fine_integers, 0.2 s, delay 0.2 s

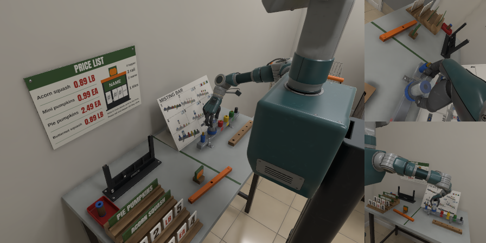R 469 -394 125, -2 -2 -100, 4 100 -2, 41, tips 15 18 124, 24 73 126, 6 74 125, -9 40 59, -21 39 53. Base. Camera -9 523 833, 49 -66 -57, -80 -60 0
46913,-39350,12486,-558,-31249,277,4070,1514,1778,12437,2425,7283,12554,610,7414,12530,-946,3997,5855,-2094,3930,5316,0,0,0

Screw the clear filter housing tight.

46874,-39401,12392,-12394,-28843,209,2586,1720,4178,11837,2292,6196,12356,562,6095,12161,-1034,4080,5704,-2050,4005,5213,0,-1,-2
